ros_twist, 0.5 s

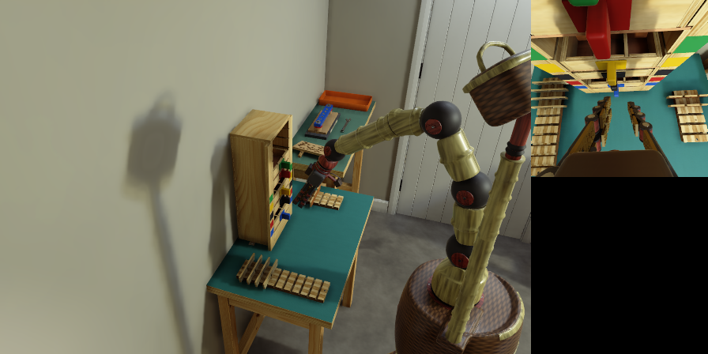R 664 13 189, 42 13 -90, 28 -96 -1, 34. Base. Camera -131 1192 1268, 53 -64 -56, -78 -62 -3

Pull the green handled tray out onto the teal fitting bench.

twist: {linear: {x: -0.002, y: 0.012, z: 0.220}, angular: {x: 0.02, y: -0.05, z: 0.00}}
gripper: {position: 0.034}
cmd_vel: {linear: {x: 0.000, y: 0.000}, angular: {z: 0.000}}
